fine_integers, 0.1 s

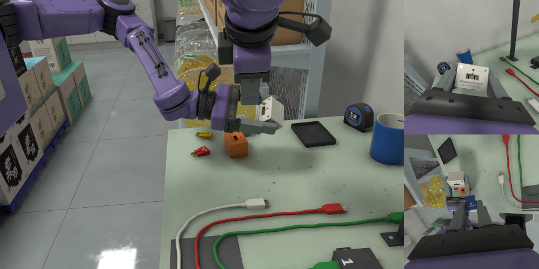R 567 28 235, 8 49 -87, -11 -86 -49, 27. L 634 130 133, 97 -19 -16, -24 -87 -43, 64. Camera 469 -475 439, 2 87 -49, 100 -6 -6
56657,2784,23455,-26230,1748,-671,2685,63414,13029,13342,-21519,7211,-19238,6366

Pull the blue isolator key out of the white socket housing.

57772,1914,21753,-26473,-105,-1672,0,64367,13491,12455,-23337,5397,-17902,5372
